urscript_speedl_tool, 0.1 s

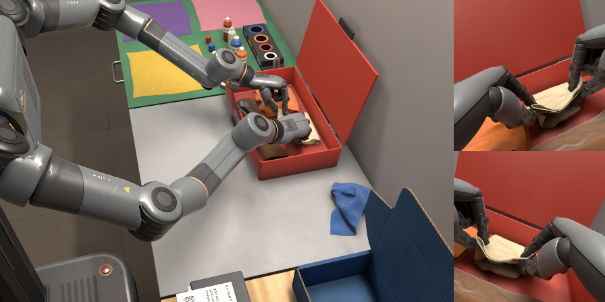R 193 919 958, 20 87 44, 91 -34 25, 0, tips 15 37 124, 24 52 125, 6 45 63, -14 43 56. L 166 921 1052, 39 87 -29, -91 33 -24, 0, tips 14 -37 124, 24 -51 125, 6 -45 64, -14 -43 57. Base. Camera 971, 0 72 69, 100 -1 0

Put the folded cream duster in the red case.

speedl(in_tool([0.000, -0.023, 0.007, 0.10, -0.01, 0.07]), a=5) # right
rq_move(255) # right
set_thumb([0.000, 0.000, 0.000]) # right
set_index([0.000, 0.000, 0.000]) # right
set_middle([0.000, 0.000, 0.000]) # right
set_ring([0.000, 0.000, 0.000]) # right
speedl(in_tool([-0.004, 0.015, 0.005, -0.13, 0.03, -0.02]), a=5) # left
rq_move(254) # left
set_thumb([0.000, 0.000, 0.000]) # left
set_index([0.000, 0.000, 0.000]) # left
set_middle([0.000, 0.000, 0.000]) # left
set_ring([0.000, 0.000, 0.000]) # left
set_base([0.000, 0.000, 0.00])
